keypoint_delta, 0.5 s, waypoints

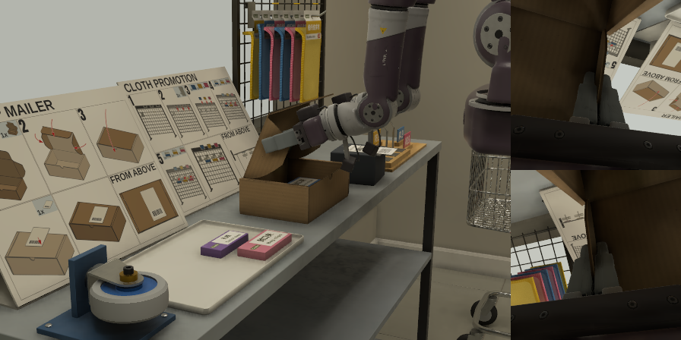R 122 265 1520, -79 37 48, -53 -4 -85, 7. L 31 265 1339, -86 36 35, -36 5 -93, 7. Base. Camera 415, 0 23 97, 100 0 0

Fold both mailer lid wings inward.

R523547487482441502488441509 L524548491488441512486441503 B500500500
